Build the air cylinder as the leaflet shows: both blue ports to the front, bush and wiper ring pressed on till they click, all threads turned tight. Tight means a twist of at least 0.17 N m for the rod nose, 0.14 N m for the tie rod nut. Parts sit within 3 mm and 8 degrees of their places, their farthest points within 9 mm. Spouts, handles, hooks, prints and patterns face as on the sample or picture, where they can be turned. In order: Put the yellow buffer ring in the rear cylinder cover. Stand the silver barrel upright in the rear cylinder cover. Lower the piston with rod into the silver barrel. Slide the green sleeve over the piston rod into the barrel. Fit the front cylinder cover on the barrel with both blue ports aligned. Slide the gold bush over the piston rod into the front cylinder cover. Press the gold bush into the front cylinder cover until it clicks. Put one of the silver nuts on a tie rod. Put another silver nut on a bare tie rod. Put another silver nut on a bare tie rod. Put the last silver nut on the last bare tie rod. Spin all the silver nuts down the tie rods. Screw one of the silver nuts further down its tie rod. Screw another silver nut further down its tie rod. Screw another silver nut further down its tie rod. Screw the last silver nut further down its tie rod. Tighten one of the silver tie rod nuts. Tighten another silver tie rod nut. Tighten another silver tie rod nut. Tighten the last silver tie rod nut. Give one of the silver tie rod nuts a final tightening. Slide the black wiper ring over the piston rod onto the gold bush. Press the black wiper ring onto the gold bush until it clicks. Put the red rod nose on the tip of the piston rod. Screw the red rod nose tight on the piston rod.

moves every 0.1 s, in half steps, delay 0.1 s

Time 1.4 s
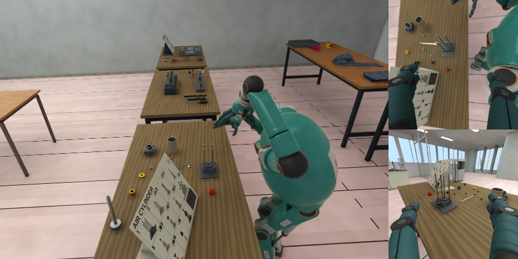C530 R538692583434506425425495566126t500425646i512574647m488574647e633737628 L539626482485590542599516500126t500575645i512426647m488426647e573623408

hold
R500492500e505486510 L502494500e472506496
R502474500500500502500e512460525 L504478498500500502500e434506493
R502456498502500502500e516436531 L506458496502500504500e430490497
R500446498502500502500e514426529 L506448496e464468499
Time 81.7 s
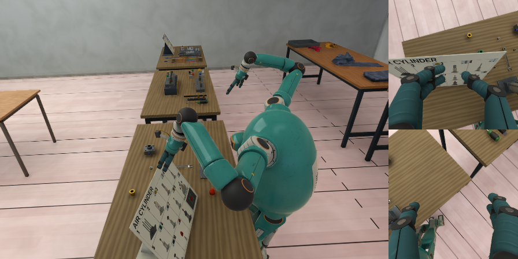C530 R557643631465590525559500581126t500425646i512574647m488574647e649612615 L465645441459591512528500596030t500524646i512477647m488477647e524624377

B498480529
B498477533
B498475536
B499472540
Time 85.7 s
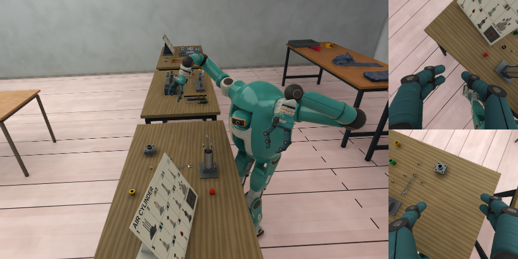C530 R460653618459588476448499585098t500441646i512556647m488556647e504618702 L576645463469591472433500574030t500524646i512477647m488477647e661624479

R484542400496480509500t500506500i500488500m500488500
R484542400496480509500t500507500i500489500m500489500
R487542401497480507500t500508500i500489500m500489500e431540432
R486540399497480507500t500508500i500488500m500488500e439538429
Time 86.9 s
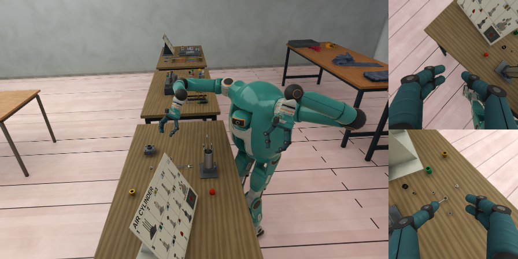C530 R450680551461579452416491553049t500465645i512531646m488531646e471646653 L576645463469591472433500574030t500524646i512477647m488477647e661624479

R485542402496476509500
R485544402496470512500
R486544403496468512500
R486546403496476509500
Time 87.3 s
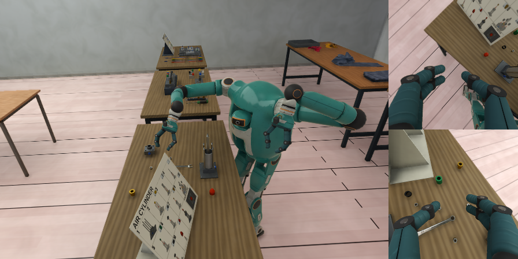C530 R447689532466575444408486537049t500466645i512532646m488532646e470651641 L576645463469591472433500574030t500524646i512477647m488477647e661624479

R486546403496484505500
R489550404496488505500
R490548410496488505500
R493538430495490503500
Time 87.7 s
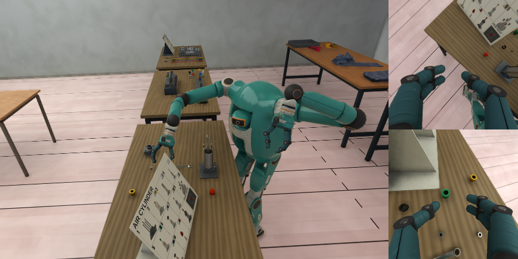C530 R445700510470573438405483526050t500466645i512533646m488533646e473658623 L576645463469591472433500574030t500524646i512477647m488477647e661624479

R495530449497492502500
R496516474
hold
hold
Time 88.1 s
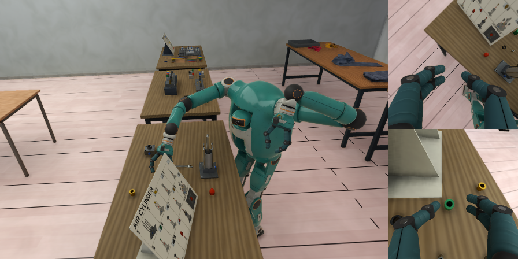C530 R444705501472571436404482521050t500466645i512533646m488533646e478661612 L576645463469591472433500574030t500524646i512477647m488477647e661624479

hold
R497512495
R497524488t500505500i500496500m500496500
R498538480497498499500t500502500i500498500m500498500
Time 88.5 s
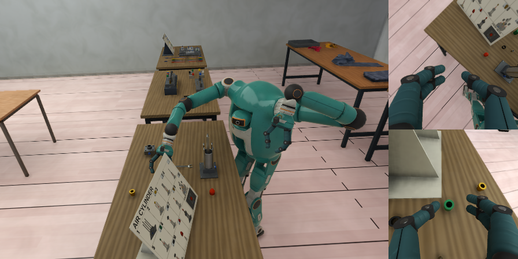C530 R444707500472571435404482521050t500466645i512533646m488533646e478662611 L576645463468591472433500574030t500524646i512477647m488477647e661624479

R495546477t500507499i500495499m500495499
R496550481t500499500i500501500m500501500
R497544488i500501500m500501500
R499534494
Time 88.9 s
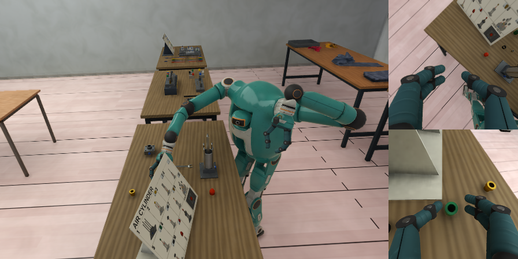C530 R443716496473570434404482521043t500470645i512530646m488530646e482666606 L576645463469591472433500574030t500524646i512477647m488477647e661624479

R499524498
R500512500
hold
hold
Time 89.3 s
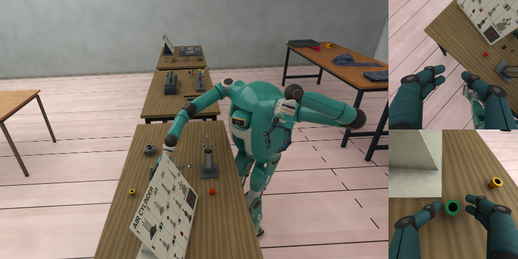C530 R443721496473570434404482521046t500468645i512531646m488531646e484669604 L576645463468591472433500574030t500524646i512477647m488477647e661624479

hold
R500502500
R500504500
hold
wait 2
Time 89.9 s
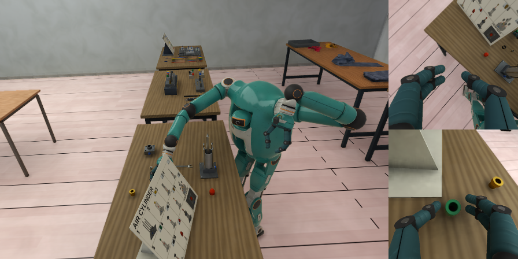C530 R443721496473570434404482521046t500468645i512531646m488531646e484669604 L576645463468591472433500574030t500524646i512477647m488477647e661624479

Rt500510500i500510500m500486500
hold
hold
Rm500494500
Rt500502500m500495500
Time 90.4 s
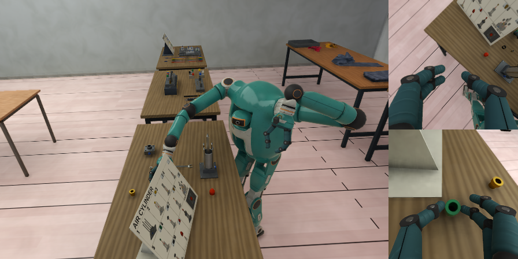C530 R443721496473570434404482521036t500476645i512539646m488520647e484669604 L576645463468591472433500574030t500524646i512477647m488477647e661624479

Rt500503500m500492500
Rt500504500m500490499
Rt500506499m500488497
Rt500507498m500488496
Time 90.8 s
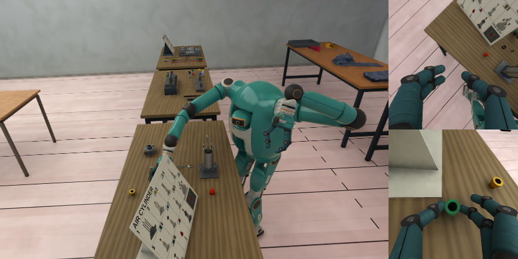C530 R443721496473570434404482521036t500476646i512540646m488518648e484669604 L576645463468591472433500574030t500524646i512477647m488477647e661624479

Rt500509497m500488494
hold
hold
R500478507
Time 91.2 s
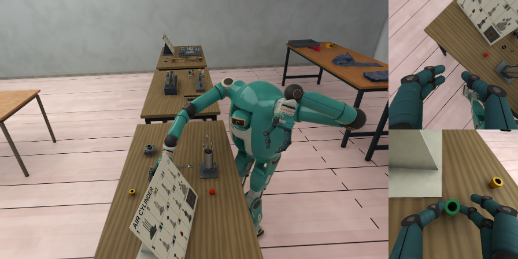C530 R443721496473570434404482521035t500477646i512540646m488517647e484669604 L576645463469591472433500574030t500524646i512477647m488477647e661624479

R498454515
R494430532500498500500
R495418545500494500500
R500410554500492500500
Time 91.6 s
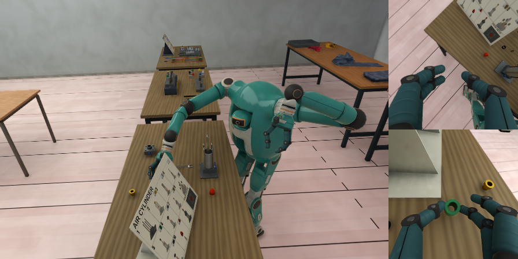C530 R443712499473570434404482520035t500477646i512540646m488517647e480665609 L576645463468591472433500574030t500524646i512477647m488477647e661624479

R510410555502492499500
R529412552502492499500
R550420552500492500500
R565430550500492500500
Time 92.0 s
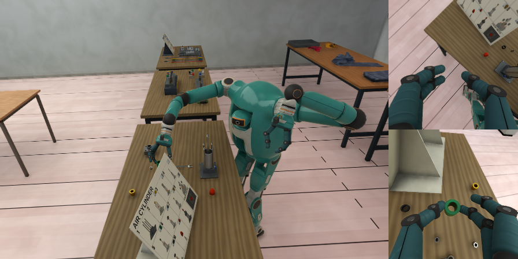C530 R447690512477570433403482514035t500477646i512540646m488517647e472653627 L576645463468591472433500574030t500524646i512477647m488477647e662624479

R575440546502490499500
R583446541501490497500
R587450539499492498500
R591454539500492500500
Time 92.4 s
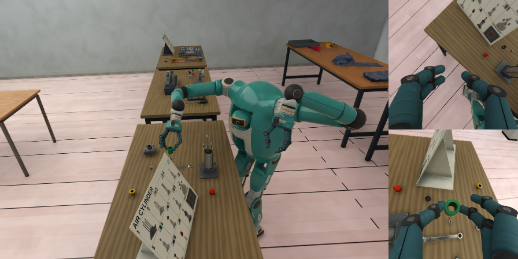C530 R461678521481570431402482508035t500477646i512540646m488517647e470649635 L576645463468591472433500574030t500524646i512477647m488477647e662624479

R593456538502492499500
R593458535501492497500
R592456533499492498500
R593456535500492500500
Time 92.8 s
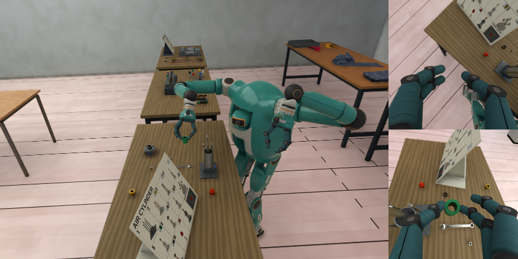C530 R481668529485570430402482503035t500477646i512540646m488517647e470643640 L576645463468591472433500574030t500524646i512477647m488477647e662624479

R590456537502492499500
R589458535502492499500
R579462530500492500500e505462492
R560472522
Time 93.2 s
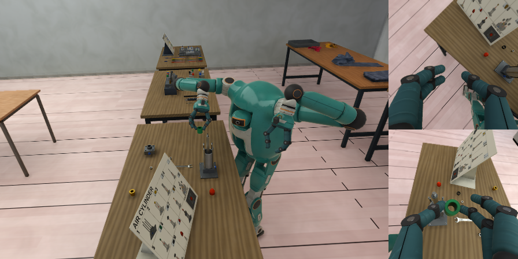C530 R502659537489570430402482497035t500477646i512540646m488517647e471636640 L576645463468591472433500574030t500524646i512477647m488477647e661624479

R540482516502496499500
R519492508
R505498501
hold
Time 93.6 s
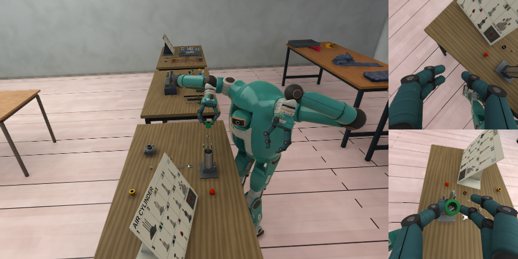C530 R511654541491571430402482494035t500477646i512540646m488517647e471631639 L576645463469591472433500574030t500524646i512477647m488477647e662624479

hold
R497500483
R494500464
R491500447501500497500
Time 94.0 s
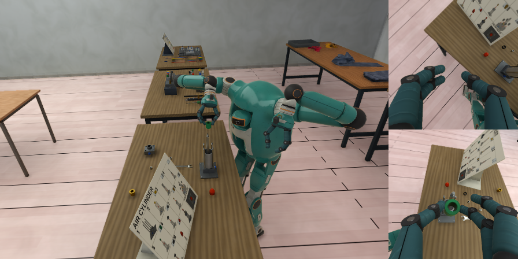C530 R511654539491571430402482494035t500477646i512540646m488517647e471631638 L576645463468591472433500574030t500524646i512477647m488477647e662624479

R491502442
R492514456502500499500
R496526474
R499530491
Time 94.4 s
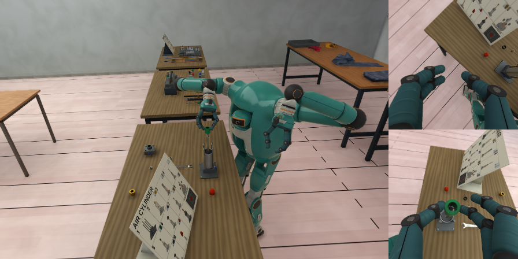C530 R509657528492572431402483494035t500477646i512540646m488517647e472633628 L576645463469591472433500574030t500524646i512477647m488477647e662624479

R501528497
R501524502
R501522502
R500514500
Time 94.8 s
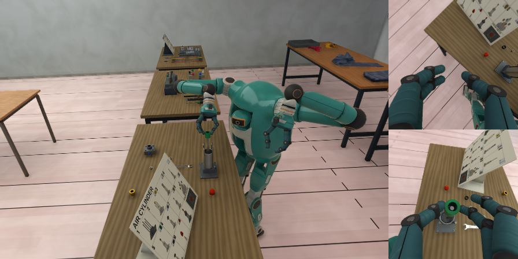C530 R509663528492572431402483494035t500477646i512540646m488517647e472637628 L576645463468591472433500574030t500524646i512477647m488477647e662624479

hold
hold
hold
R500512500
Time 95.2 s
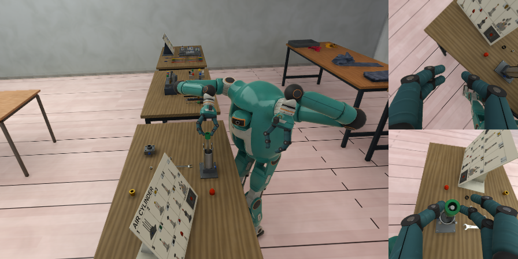C530 R509664527492572431402483494035t500477646i512540646m488517647e472638628 L576645463468591472433500574030t500524646i512477647m488477647e662624479

R501528502
R503548501
R503560501
R503568501
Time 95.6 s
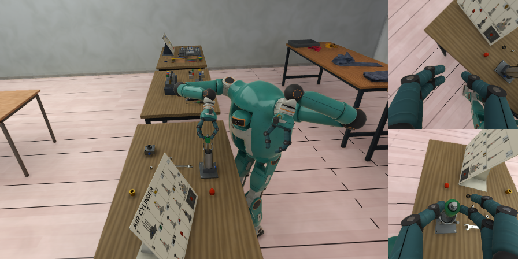C530 R510671528492572431402483494035t500477646i512540646m488517647e471641628 L576645463468591472433500574030t500524646i512477647m488477647e662624479

R503568501
R503556501
R503544501
R503534501
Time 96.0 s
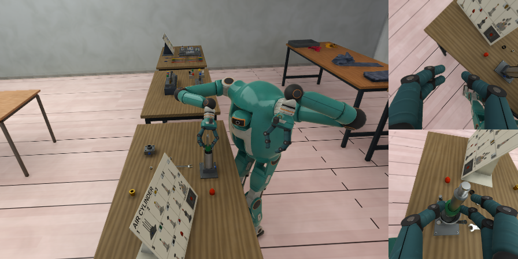C530 R510685528492572431402483494035t500478646i512540646m488518647e471651629 L576645463468591472433500574030t500524646i512477647m488477647e662624479

R503526501
hold
R502504499
hold
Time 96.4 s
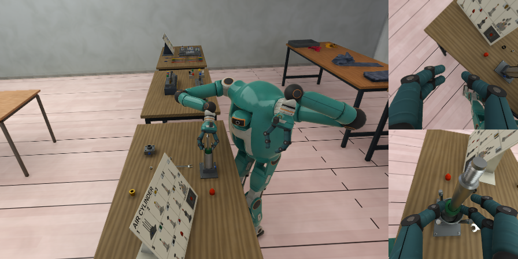C530 R510689528492572431402483494034t500478646i512540646m488518647e472655629 L576645463468591472433500574030t500524646i512477647m488477647e662624479

hold
Rt500500499m500499500
R500498500t500499500m500499500
Rt500499500i500502500m500501500
Rt500498500i500503500m500502499
Rt500496500i500505500m500503499
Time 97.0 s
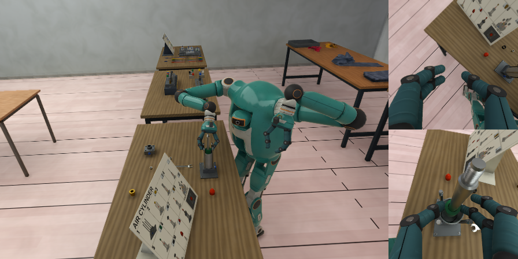C530 R510689528492572431402483494037t500476646i512541646m488520647e472654629 L576645463469591472433500574030t500524646i512477647m488477647e662624479

R500496500t500489500i500508500m500512499
R500484500t500488500m500516500e497482499
R500466500i500502500m500513500
R500438500i500498500
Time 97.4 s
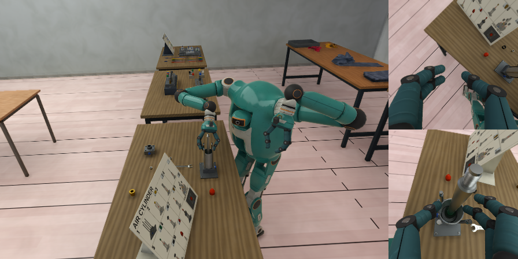C530 R510687528492572431402483494054t500467646i512548646m488529647e471653629 L576645463469591472433500574030t500524646i512477647m488477647e661624479

R497414499i500495500
R497406499i500494500
R499406503i500493500
R497424514502506499500i500493500
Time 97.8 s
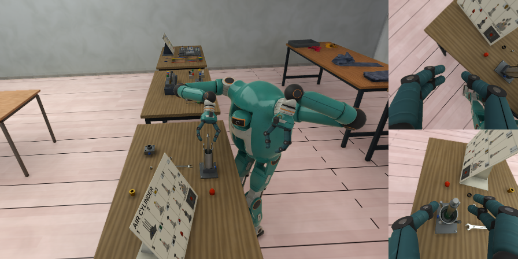C530 R510671528492572431402483494060t500463645i512544646m488536646e471642628 L576645463468591472433500574030t500524646i512477647m488477647e662624479

R491448528504512500500i500493500
R485472544509518499500
R476490557511522498500
R453510558510524497500
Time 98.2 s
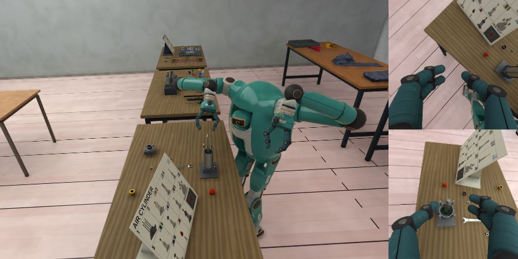C530 R508658536486575435401484503056t500463645i512536646m488536646e472631633 L576645463468591472433500574030t500524646i512477647m488477647e661624479

R435526555510524494500
R428532548512534486500
R428534539514546480500
R423540535514552477500e501504525
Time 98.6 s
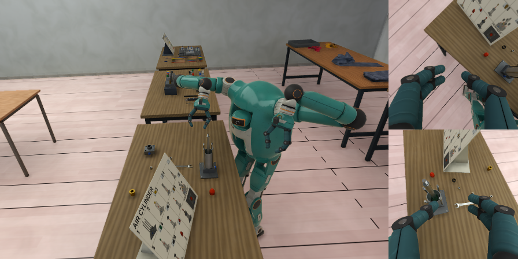C530 R496663546479580444403489520056t500463645i512536646m488536646e471633642 L576645463468591472433500574030t500524646i512477647m488477647e661624479

R416544534514550477500
R411544538512546481500
R409550539510542482500
R411546535506540487500
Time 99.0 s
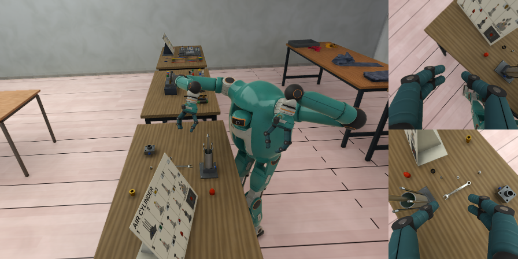C530 R477672555476589461416501554056t500463645i512536646m488536646e471635648 L576645463468591472433500574030t500524646i512477647m488477647e662623480

R411546535504540491500
R410548536502540492500
R410548536503542489500
R411546535505540485500
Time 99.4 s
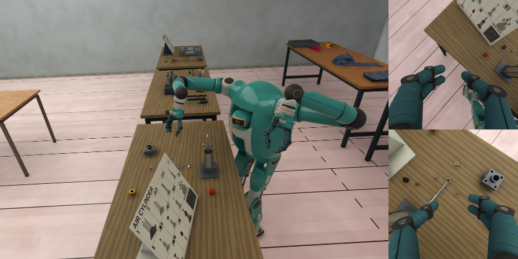C530 R458683563475593472437506577056t500463645i512536646m488536646e471640653 L576645463468591472433500574030t500524646i512477647m488477647e662623480

R408548534509540480500
R406548533515540475500
R408546534517540471500
R412542532517538474500
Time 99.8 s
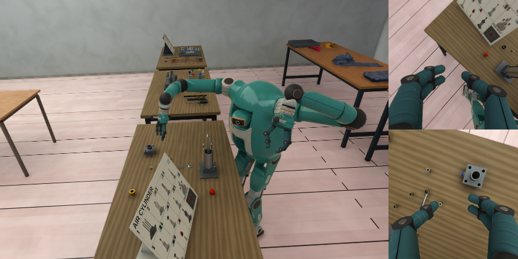C530 R438694571483598486464507593056t500463645i512536646m488536646e471644650 L576645463468591472433500574030t500524646i512477647m488477647e662623480

R420538530514536480500
R439528523511528487500
R458522519506518491500
R477510509503510498500
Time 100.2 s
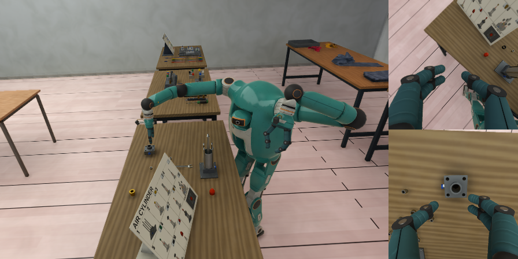C530 R422702578499600498490501599056t500463645i512536646m488536646e470647636 L576645463469591472433500574030t500524646i512477647m488477647e662623480

hold
hold
hold
R499516498500496500500t500503500i500497500m500497500
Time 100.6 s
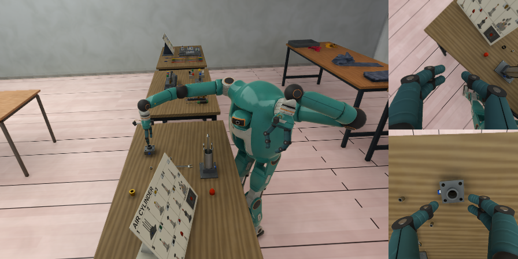C530 R419703579500600500494500600056t500463645i512536646m488536646e471647632 L576645463468591472433500574030t500524646i512477647m488477647e662623480

R495532496t500505500i500495500m500495500
R497544495500496500500t500505500
R498544497498496501500t500505500i500495500m500495500
R499538498t500508498i500494499m500494499
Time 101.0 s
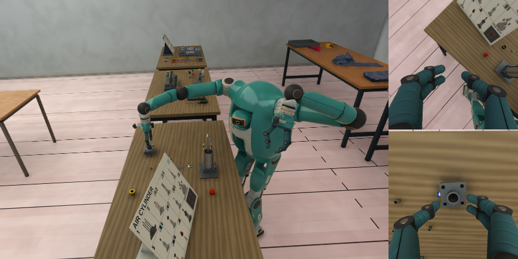C530 R418709578500600500492500600048t500467646i512532646m488532646e471650631 L576645463469591472433500574030t500524646i512477647m488477647e662623480

R499526498t500502500i500498500m500498500
R499514498t500508498i500494499m500494499
Rt500498501i500501501m500501501
hold
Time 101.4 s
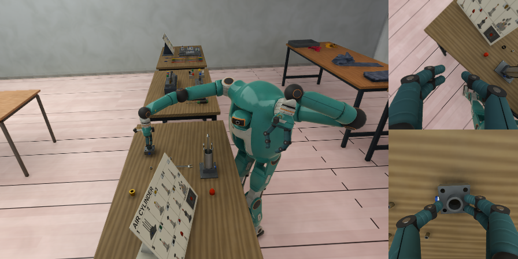C530 R418716578500600499491501600038t500472645i512528646m488528646e471653630 L576645463468591472433500574030t500524646i512477647m488477647e662623480

hold
R501502502t500504500i500496500m500496500
Rt500505500i500495500m500494500
Rt500505500i500495500
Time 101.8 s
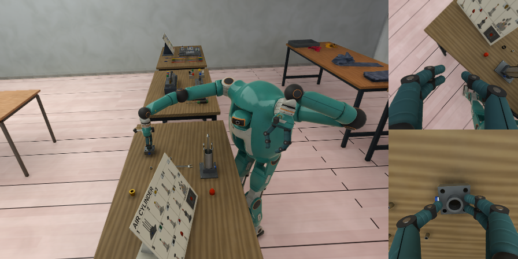C530 R418716578500600499491501600037t500473645i512527647m488527647e471653631 L576645463468591472433500574030t500524646i512477647m488477647e662623480

Rt500505500i500495500m500494500
Rt500505500i500495500m500494500
Rt500505500i500495500m500494500
Rt500501500i500499500m500498500
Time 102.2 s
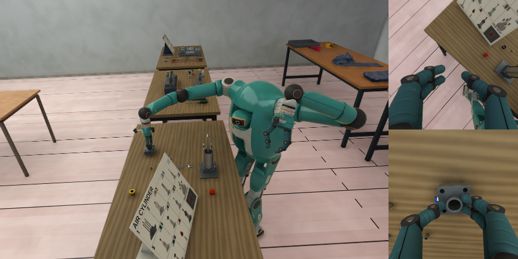C530 R418716578500600499491501600027t500478646i512522647m488522647e471653631 L576645463468591472433500574030t500524646i512477647m488477647e662623480

Rt500513495i500490497m500489496
R500502500t500525488i500481492m500480491
Rt500533481i500473488m500473487
Rt500532482m500474488
R500496500t500532483m500474489
